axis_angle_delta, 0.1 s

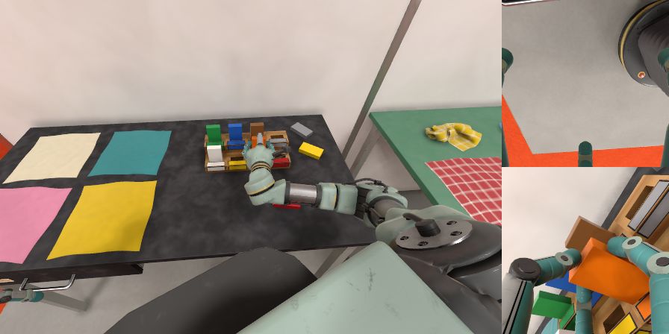R 585 -336 934, 87 -47 -15, -13 7 -99, 39, tips 0 -13 147, 31 16 149, -30 16 149. L 378 379 951, 0 0 -100, 0 -100 0, 142, tips 0 82 147, 71 -41 147, -71 -41 147. Base. Head -28 49. Camera 94 -36 1450, 58 -32 -75, -48 -88 0

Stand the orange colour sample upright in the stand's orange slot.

right position: 0.5 -0.1 -0.7; rotation: -0.74 -0.21 0.64 5.5; gripper: 2.4; thumb: 0.0 0.3 -0.1; index: -1.1 -0.3 -0.2; middle: 1.1 -0.3 -0.2
